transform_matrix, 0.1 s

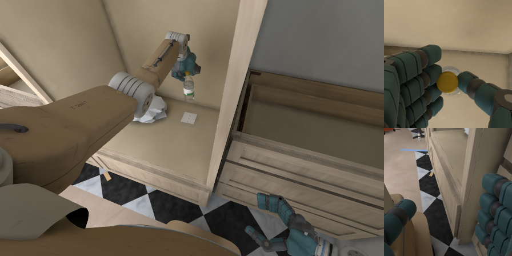R 298 -168 211, 24 91 -35, 97 -26 0, 92, tips 0 -61 180, 43 57 183, 14 57 183, -14 57 183, -43 57 183. L 843 318 392, 56 6 -83, 9 -100 -1, 19, tips 0 26 180, 43 -19 184, 14 -19 184, -14 -19 184, -43 -19 184. Camera 97 25 906, 58 21 -78, 34 -94 0
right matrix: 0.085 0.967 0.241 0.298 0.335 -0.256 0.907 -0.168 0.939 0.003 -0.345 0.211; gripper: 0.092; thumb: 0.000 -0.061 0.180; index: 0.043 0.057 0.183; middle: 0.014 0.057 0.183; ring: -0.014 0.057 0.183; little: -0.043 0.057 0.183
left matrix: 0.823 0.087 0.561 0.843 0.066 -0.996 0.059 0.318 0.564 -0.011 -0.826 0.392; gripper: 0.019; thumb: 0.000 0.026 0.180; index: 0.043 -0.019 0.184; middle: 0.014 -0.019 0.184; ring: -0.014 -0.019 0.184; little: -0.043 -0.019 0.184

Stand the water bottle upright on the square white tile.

right matrix: 0.085 0.967 0.242 0.298 0.335 -0.256 0.907 -0.168 0.938 0.004 -0.346 0.208; thumb: 0.000 -0.060 0.180
left matrix: 0.822 0.087 0.562 0.843 0.065 -0.996 0.058 0.318 0.565 -0.011 -0.825 0.392; gripper: 0.005; thumb: 0.000 0.000 0.169; index: 0.043 -0.007 0.179; middle: 0.014 -0.007 0.179; ring: -0.014 -0.007 0.179; little: -0.043 -0.007 0.179
